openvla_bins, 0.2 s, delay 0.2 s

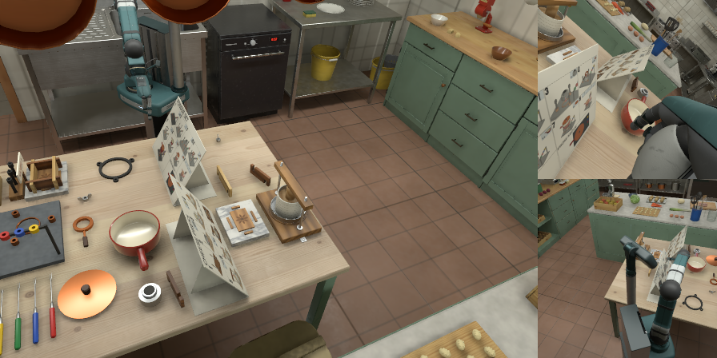R -496 -285 1553, -8 73 68, 32 66 -67, 71, tips 15 -12 123, 15 106 123, 6 43 74. Base. Camera 1201, 8 -73 -68

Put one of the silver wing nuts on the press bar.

109 149 124 127 136 135 119 127 137 127 127 118 128 128 128 128 128 128 128
